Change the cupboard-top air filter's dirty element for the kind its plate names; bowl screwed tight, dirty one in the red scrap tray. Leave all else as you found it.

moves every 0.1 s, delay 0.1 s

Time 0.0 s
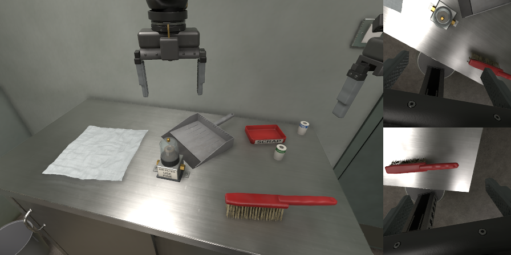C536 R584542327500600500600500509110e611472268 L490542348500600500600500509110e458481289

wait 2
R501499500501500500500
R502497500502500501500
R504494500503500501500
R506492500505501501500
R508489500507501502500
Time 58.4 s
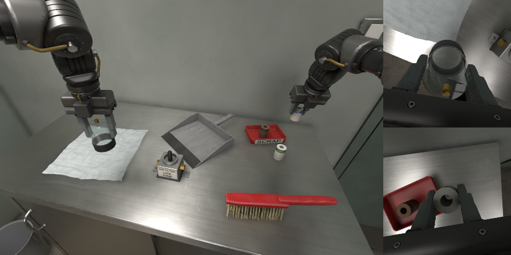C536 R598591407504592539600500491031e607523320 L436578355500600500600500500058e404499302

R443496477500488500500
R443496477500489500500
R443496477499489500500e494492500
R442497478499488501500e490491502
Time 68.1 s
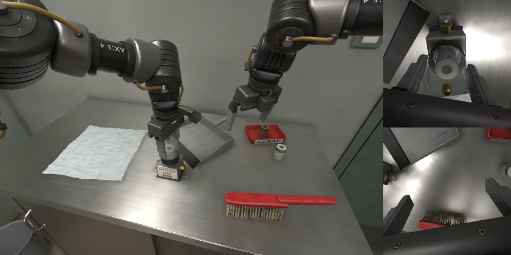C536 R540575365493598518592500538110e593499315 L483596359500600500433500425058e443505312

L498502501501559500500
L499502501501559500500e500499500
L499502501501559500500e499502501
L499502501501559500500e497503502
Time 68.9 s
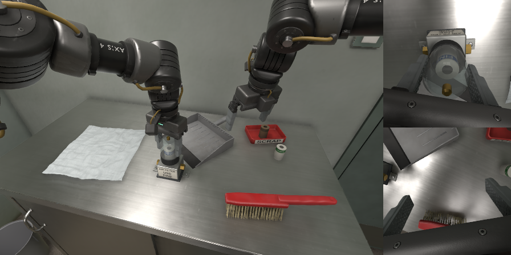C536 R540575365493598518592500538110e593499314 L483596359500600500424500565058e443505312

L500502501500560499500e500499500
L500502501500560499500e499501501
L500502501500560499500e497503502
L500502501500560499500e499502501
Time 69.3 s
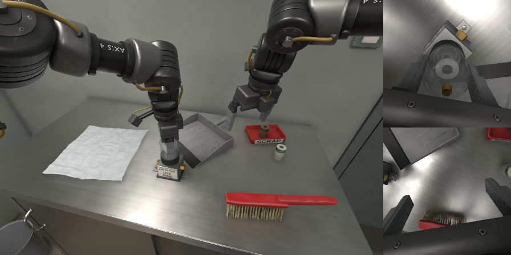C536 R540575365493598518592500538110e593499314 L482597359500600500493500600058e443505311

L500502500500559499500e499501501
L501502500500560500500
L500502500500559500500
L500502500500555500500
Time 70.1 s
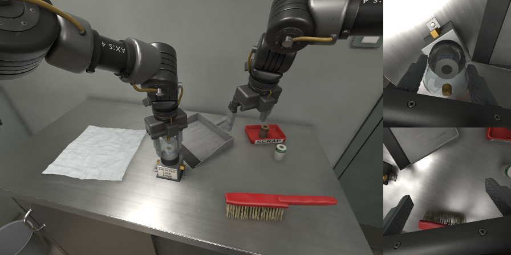C536 R540575365493598518592500538110e593499314 L483597359500600500586500551058e446501309

hold
L500502499499500500510
L500502499499500500508
hold
hold
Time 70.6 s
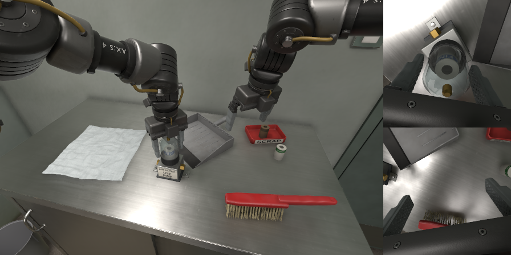C536 R540575365493598518592500538110e593499314 L483597359500600499586500551066e446502309

L500500500500489500500
L500499500500468500500
L500499500500450500500
L499500500500442500500
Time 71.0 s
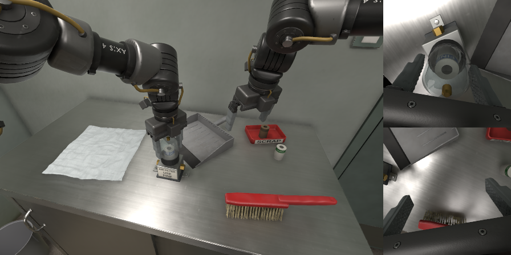C536 R540575365493598518592500538110e593499314 L483597359500600499563500578066e445504311

L500500500500441500500
L500500500500440500500
L500499500500441500500
L500500500500441500500
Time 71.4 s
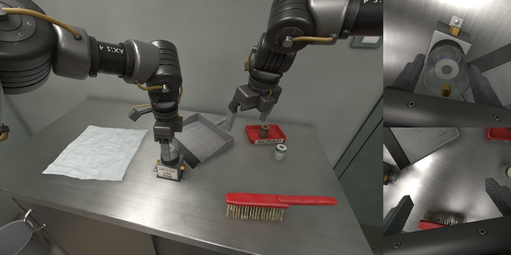C536 R540575365493598518592500538110e593499314 L483597359501600500489500599066e441509313

L500500500500441500500
L500500500500441500500
L500500499500441501500e498506502
L500500499500441501500e499502500
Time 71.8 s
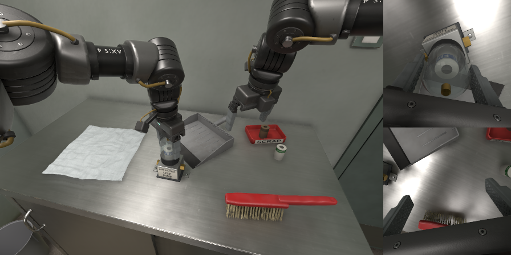C536 R540575365493598518592500538110e593499314 L483597359501600500428500569066e439512315

L500499500500441500500e501500500
L500499500500441500500e500500500
L500499500500441500500e501499500
L500500500500441500500e501500500
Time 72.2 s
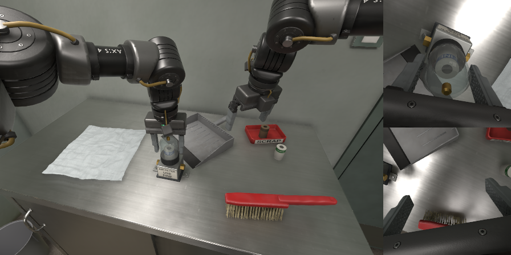C536 R540575365493598518592500538110e593499314 L483597359500600500400500497066e439513315

L500500500500441500500e501499499
L500500500500441500500e501499499
L500499499500441500500e501499500
L500500499500441500500e501500500
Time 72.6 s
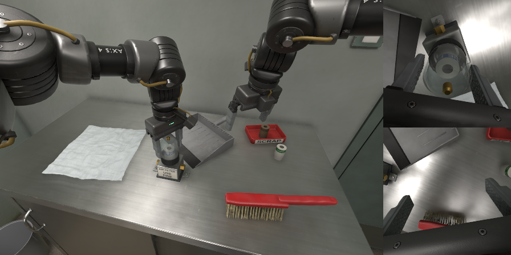C536 R540575365493598518592500538110e593499314 L483597359500600500439500421066e440513315

L500500500500440500500e501500500
L500500500500440500500e501500500
L500499500500440500500e501499500
L500500499500442500500e500501500
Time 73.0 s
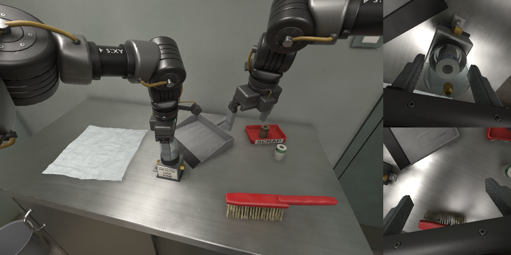C536 R540575365493598518592500538110e593499314 L483597359500600500514500401066e440513315

L500499500500441500500e500501500
L500500500500441500500e500499499
L500499500500440500500e500500500
L500500499500441500500e499500500
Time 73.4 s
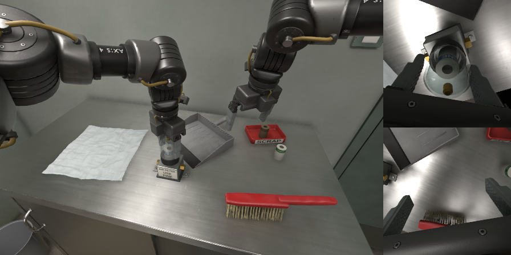C536 R540575365493598518592500538110e593499314 L483596359499600500581500441066e440513315

L500500500500453500500
L499500500500474500500
hold
hold
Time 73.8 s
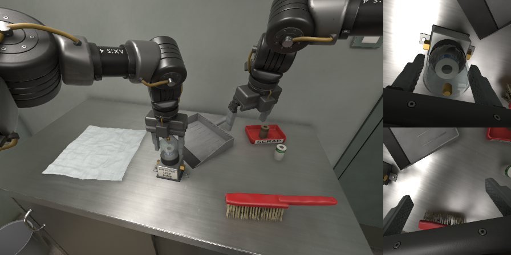C536 R540575365493598518592500538110e593499314 L483597359500600500598500480066e440514316

L500500499500500500485
hold
hold
hold
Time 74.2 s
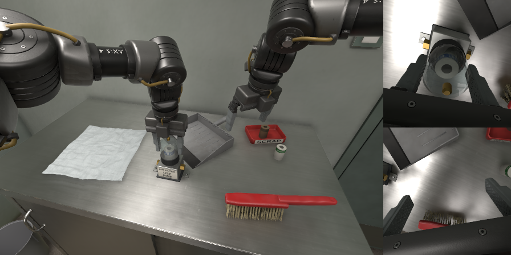C536 R540575365493598518592500538110e593499314 L483597359500600500598500480059e440514316

hold
hold
L499499500500513500490
L499499500500534500500e503490495
L499500500500552500500
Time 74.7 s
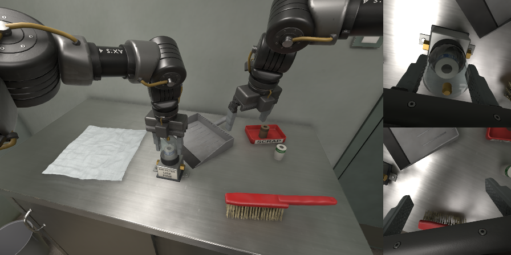C536 R540575365493598518592500538110e593499314 L483596359500600500593500463059e440512315

L500500500500560500500
L500500500500562500500
L500499500500562500500e507485492
L499499500500561500500
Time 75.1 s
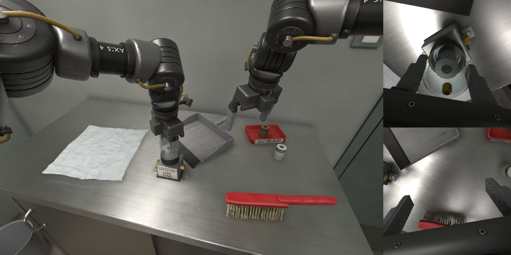C536 R540575365493598518592500538110e593499314 L483596359500600500536500407059e442507313

L499499500500561500500e504491495
L499499500500561500500e501497499
L499499500500561500500e500500500
L499499500500561500500e500500500
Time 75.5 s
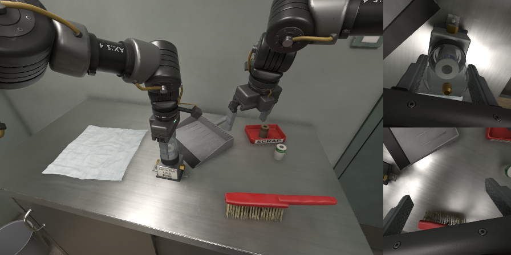C536 R540575365493598518592500538110e593499314 L483597359500600500457500410059e443505311

L499499500500561500500e501500500
L499499500500561500500e500499500
L499499500500561500500e500499500
L499499500500561500500e500500500
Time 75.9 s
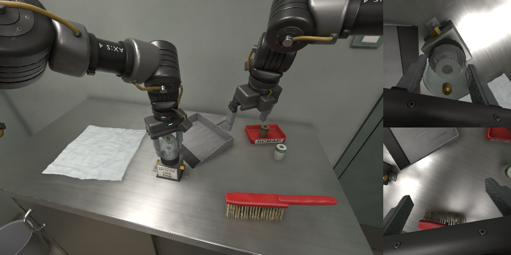C536 R540575365493598518592500538110e593499314 L483597359500600500405500469059e443505311

L499499500500562500500e501500500
L499499500500561500500e501500500
L499499500500562500500e500500500
L499499500500562500500e501500500
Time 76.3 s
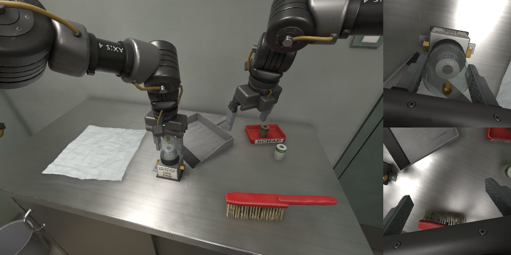C536 R540575365493598518592500538110e593499314 L483597359500600500413500549059e443505311

L499499500500561500500e501499500
L499499500500562500500e501499500
L499499500500562500500e501500500
L499499500500561500500e501500500
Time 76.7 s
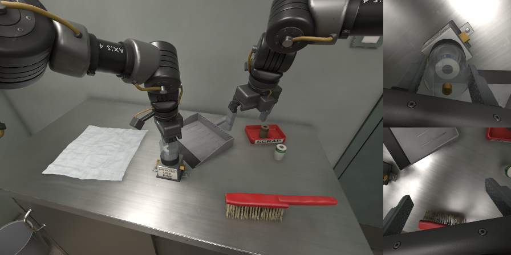C536 R540575365493598518592500538110e593499314 L483597359500600500477500597059e443505311

L499499500500561500500e501499499
L499499500500562500500e501499500
L499499500500562500500
L499499500500561500500
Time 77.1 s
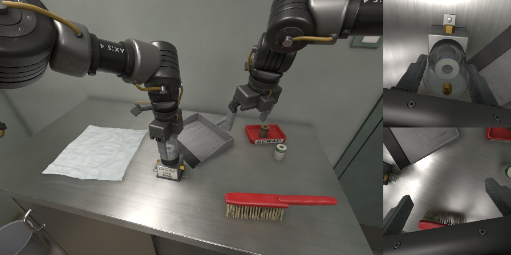C536 R540575365493598518592500538110e593499314 L483597359500600500556500583059e444505311

L499499500500561500500
L499499500500549500500
L499499500500527500500
hold
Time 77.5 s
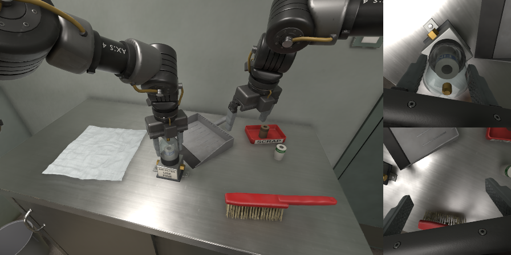C536 R540575365493598518592500538110e593499314 L483597359500600500594500533059e447501309

L499499500500501500500
hold
L499499500500500500510
L499499500500499500507
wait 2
L499499500500500500500
hold
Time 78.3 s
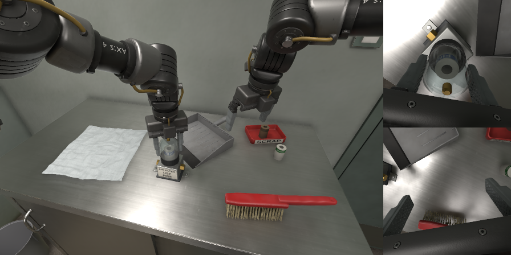C536 R540575365493598518592500538110e593499314 L483597359500600500595500532059e447501309

hold
hold
L501500500500496500500
L501500500500477500500
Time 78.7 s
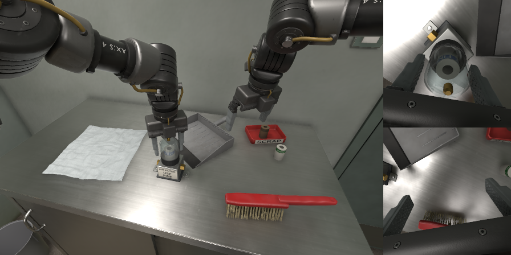C536 R540575365493598518592500538110e593499314 L482597359500600500595500532066e447501309

L500500500500456500500
L500500500500442500500
L500500500500439500500
L500500500500439500500
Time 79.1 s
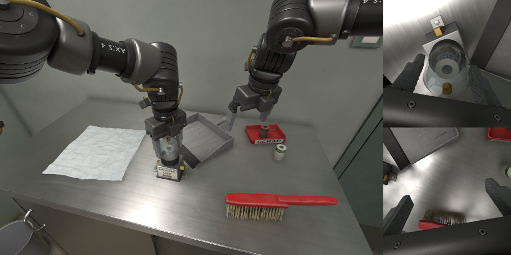C536 R540575365493598518592500538110e593499314 L483597359500600500561500579066e444505311

L500500500500439500500
L500500500500439500500
L500500500500438500500
L499500500500439500500
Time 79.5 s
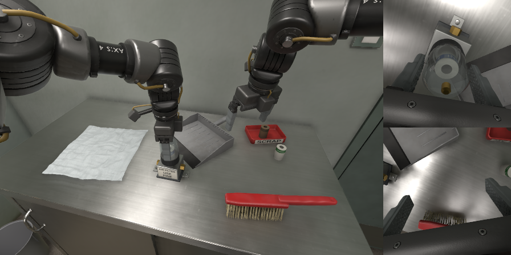C536 R540575365493598518592500538110e593499314 L483597359500600500484500599066e440510314

L500500500500439500500
L500500499500439500500e498507503
L500500499500439500500e500500500
L500499500500439501500e501499499
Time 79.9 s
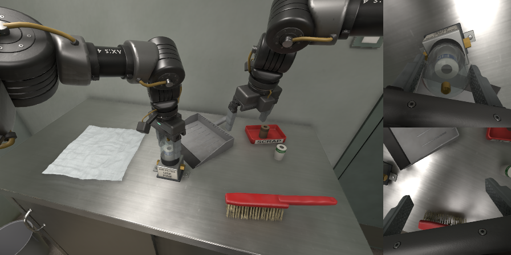C536 R540575365493598518592500538110e593499314 L483597359501600500417500556066e439513315

L500500499500439500500e501499500
L500500500500439500500e501501500
R500500500 L500500500500439500500e500500500
L500500500500438500500e501500500
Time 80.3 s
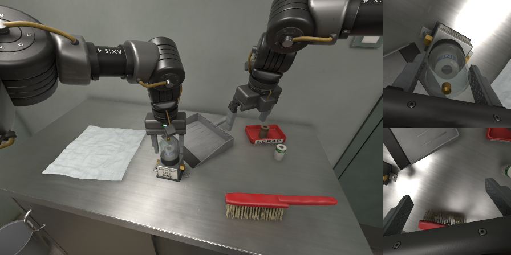C536 R540575365493598518592500538110e593499314 L482596359500600500402500478066e439513315

L500500499500438500500e502497499
L500500499500438500500
L500499500500439500500e501500500
L500500500500439500500e501499499
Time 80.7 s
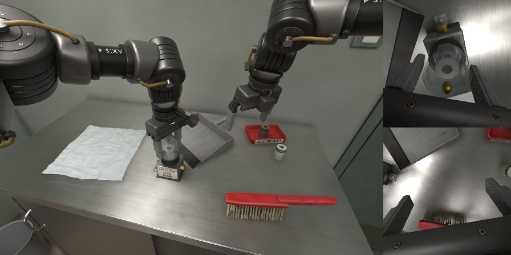C536 R540575365493598518592500538110e593499314 L483597359500600500442500419066e440513315

L499500501500439500500e502498499
L500500499500438500500e500501500
L500500499500439500500e501499500
L500500499500439500500e500500500
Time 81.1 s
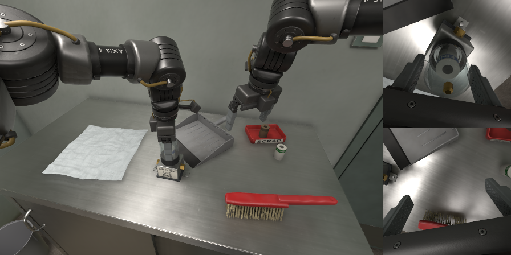C536 R540575365493598518592500538110e593499314 L482596359500600500529500404066e440513315

L500500500500439500500e500502501
L500500500500439500500e500500500
L500500500500442500500
L500500500500461500500
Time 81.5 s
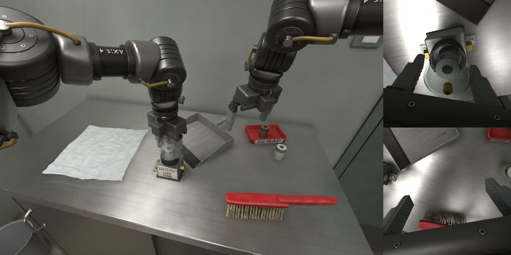C536 R540575365493598518592500538110e593499314 L483597359499600500590500456066e440513315

L500500500
L500499500500497500500
L500499499500500500485
hold
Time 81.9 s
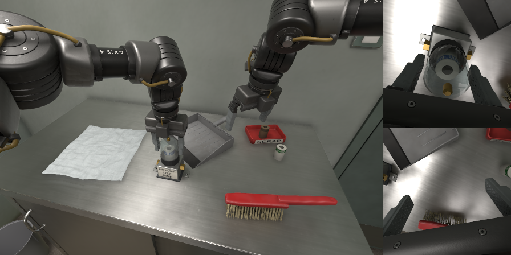C536 R540575365493598518592500538110e593499314 L483597359500600500598500479066e440514316

L500500500
hold
L499500500500504500500
L499500500500523500500e502492496
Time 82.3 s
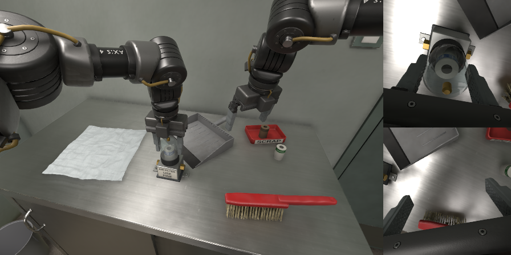C536 R540575365493598518592500538110e593499314 L483597359500600500598500479059e440514316

L499500500500544500500
L500500500500558500490
L500500500500561500500
L500500500500562500500e506485493
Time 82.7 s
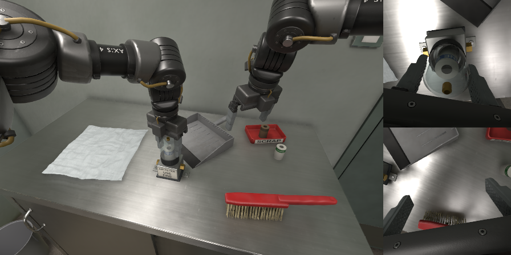C536 R540575365493598518592500538110e593499314 L483597359499600500570500429059e441510314

L499500500500561500500
L499500500500561500500
L499500500500561500500e503494496
L499500500500562500500e502497498
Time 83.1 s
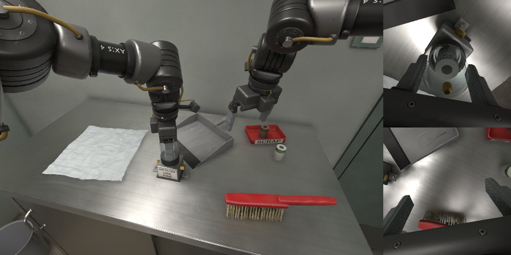C536 R540575365493598518592500538110e593499314 L482597359500600500496500400059e443505312

L499500500500562500500e500500500
L499500500500561500500e500501501
L499500500500561500500e500501501
L499500500500562500500e501500500
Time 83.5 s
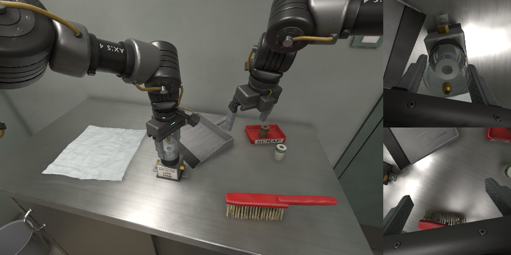C536 R540575365493598518592500538110e593499314 L483597359500600501424500435059e443505311

L499500500500562500500e501499500
L499500500500561500500e500501501
L499500500500561500500e501501501
L499500500500561500500e501500500
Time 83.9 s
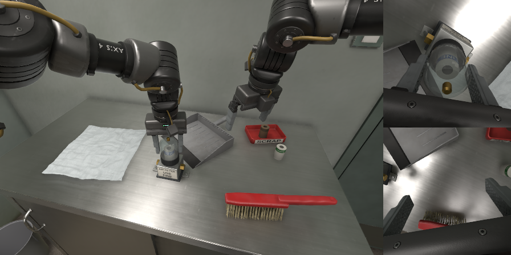C536 R540575365493598518592500538110e593499314 L483597359500600500401500512059e443505311

L499500500500561500500e501500500
L499500500500561500500e501501501
L499500500500562500500e501500500
L499500500500562500500e501499500
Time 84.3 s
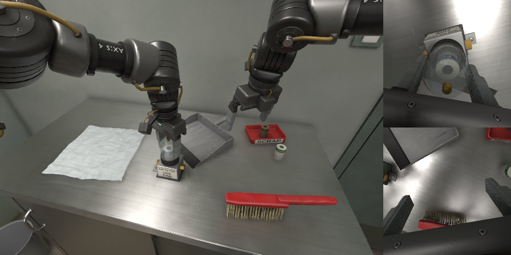C536 R540575365493598518592500538110e593499314 L483597359501600500433500574059e443505311

L499500500500561500500e501500500
L499500500500561500500e500501500
L499500500500562500500e501500500
L499500500500562500500e501499499
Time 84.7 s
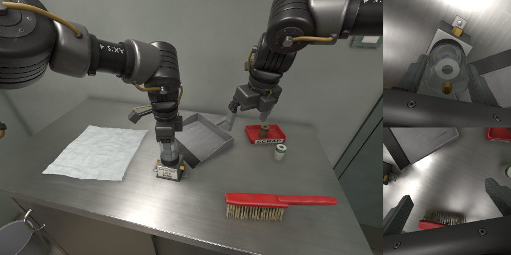C536 R540575365493598518592500538110e593499314 L483597359500600499519500598059e443505311

L499500500500561500500
L499500500500561500500
L499500500500557500500
L499500500500539500500
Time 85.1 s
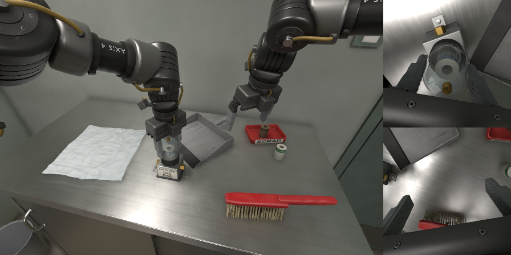C536 R540575365493598518592500538110e593499314 L483597359500600499584500554059e446502310

L499500500500518500500
hold
hold
L499500500500499500510
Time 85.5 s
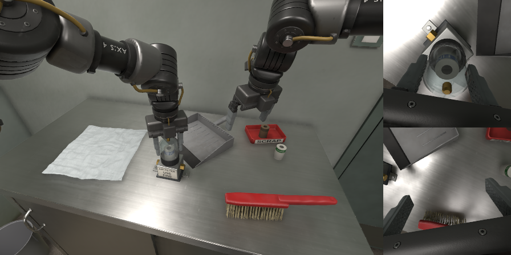C536 R540575365493598518592500538110e593499314 L483597359500600499595500531059e447501309

L499500500500499500507
hold
hold
L501499500500497500500
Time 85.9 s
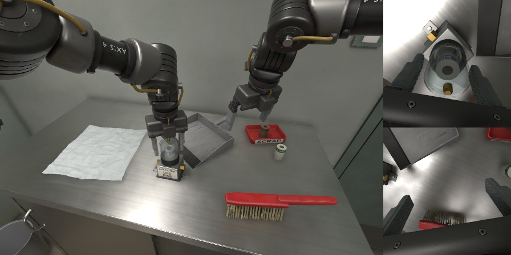C536 R540575365493598518592500538110e593499314 L482597359500600499595500532066e447501309

L501499500500479500500
L501500500500458500500
L500501500500445500500
L499500500501442500500
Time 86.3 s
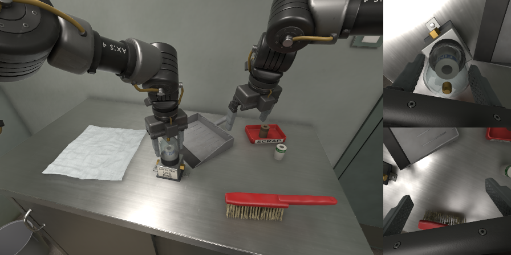C536 R540575365493598518592500538110e593499314 L483597359500600499578500562066e444504311

L499500500500441500500
L500500500500441500500
L501500500500441500500
L500500500500442500500
